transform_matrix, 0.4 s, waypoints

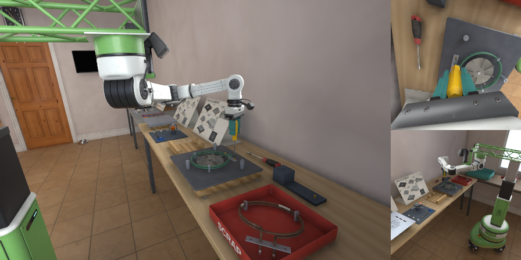R 789 68 197, 0 0 -100, -92 -40 0, 27. Base. Camera 281 -658 479, 37 88 -29, 91 -40 -5
matrix: 0.403 -0.915 -0.001 0.789 -0.915 -0.403 0.001 0.068 -0.001 0.001 -1.000 0.197; gripper: 0.027
base: 0.000 0.000 0.000

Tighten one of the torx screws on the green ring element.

matrix: 0.110 -0.994 -0.001 0.790 -0.994 -0.110 0.001 0.068 -0.001 0.001 -1.000 0.185; gripper: 0.000
